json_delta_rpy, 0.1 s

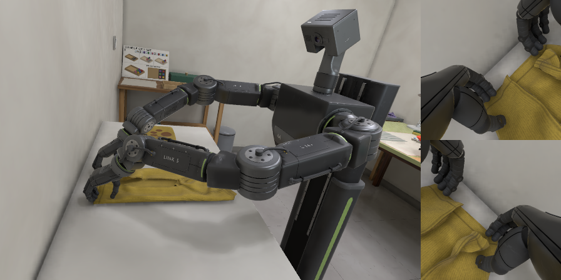R 703 -61 19, 0 11 -99, 98 17 2, 32, tips 13 17 104, 18 61 105, 4 61 105, -10 63 102, -23 64 92. L 702 56 19, 0 -11 -99, -98 17 -2, 31, tips 12 -17 104, 18 -62 105, 3 -61 105, -11 -62 102, -23 -63 92. Base. Camera 620 701 472, -28 -89 -37, -96 24 15

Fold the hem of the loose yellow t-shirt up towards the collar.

{"left": {"position": {"x": -0.7, "y": 0.3, "z": -0.5}}}
